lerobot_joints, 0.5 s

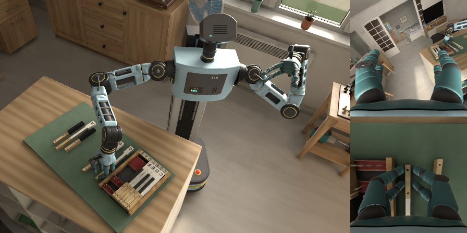R joints 40 78 -39 102 -117 84 -28, 489 -484 43, 26 -25 -93, -69 -73 0, 16, tips 19 -16 131, 19 16 131, -19 16 131, -19 -16 132. L joints 43 49 50 140 -69 97 -92, 279 257 440, 74 -67 -8, -63 -65 -42, 112, tips 19 66 131, 19 -66 131, -19 -66 131, -19 66 131. Torso joints 657. Base. Camera 1109 -341 1184, -63 14 -76, 8 99 12
{"right_j1.pos": 40.1, "right_j2.pos": 78.4, "right_j3.pos": -38.8, "right_j4.pos": 101.7, "right_j5.pos": -116.9, "right_j6.pos": 83.8, "right_j7.pos": -27.5, "right_grip.pos": 14, "right_thumb_x.pos": 18.9, "right_thumb_y.pos": -15.9, "right_thumb_z.pos": 131.2, "right_index_x.pos": 18.6, "right_index_y.pos": 16.2, "right_index_z.pos": 131.1, "right_middle_x.pos": -18.6, "right_middle_y.pos": 16.4, "right_middle_z.pos": 130.8, "right_ring_x.pos": -18.6, "right_ring_y.pos": -16.2, "right_ring_z.pos": 131.6, "left_j1.pos": 43.3, "left_j2.pos": 48.8, "left_j3.pos": 50.3, "left_j4.pos": 140.3, "left_j5.pos": -69.1, "left_j6.pos": 97.4, "left_j7.pos": -91.8, "left_grip.pos": 100, "left_thumb_x.pos": 18.6, "left_thumb_y.pos": 66.1, "left_thumb_z.pos": 131.0, "left_index_x.pos": 18.6, "left_index_y.pos": -66.2, "left_index_z.pos": 131.0, "left_middle_x.pos": -18.6, "left_middle_y.pos": -66.2, "left_middle_z.pos": 131.0, "left_ring_x.pos": -18.6, "left_ring_y.pos": 66.2, "left_ring_z.pos": 131.0, "t1.pos": 657.0, "forward.pos": 0.0, "left.pos": 0.0, "turn_left.pos": 0.0}

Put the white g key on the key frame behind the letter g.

{"right_j1.pos": 39.6, "right_j2.pos": 78.8, "right_j3.pos": -38.9, "right_j4.pos": 101.6, "right_j5.pos": -116.9, "right_j6.pos": 83.5, "right_j7.pos": -26.3, "right_grip.pos": 14, "right_thumb_x.pos": 18.9, "right_thumb_y.pos": -16.1, "right_thumb_z.pos": 131.3, "right_index_x.pos": 18.6, "right_index_y.pos": 16.2, "right_index_z.pos": 130.7, "right_middle_x.pos": -18.6, "right_middle_y.pos": 16.3, "right_middle_z.pos": 130.9, "right_ring_x.pos": -18.6, "right_ring_y.pos": -16.3, "right_ring_z.pos": 130.9, "left_j1.pos": 43.3, "left_j2.pos": 48.8, "left_j3.pos": 50.3, "left_j4.pos": 140.3, "left_j5.pos": -69.1, "left_j6.pos": 97.4, "left_j7.pos": -91.8, "left_grip.pos": 100, "left_thumb_x.pos": 18.6, "left_thumb_y.pos": 66.1, "left_thumb_z.pos": 131.0, "left_index_x.pos": 18.6, "left_index_y.pos": -66.2, "left_index_z.pos": 131.0, "left_middle_x.pos": -18.6, "left_middle_y.pos": -66.2, "left_middle_z.pos": 131.0, "left_ring_x.pos": -18.6, "left_ring_y.pos": 66.2, "left_ring_z.pos": 131.0, "t1.pos": 657.0, "forward.pos": 0.0, "left.pos": 0.0, "turn_left.pos": 0.0}
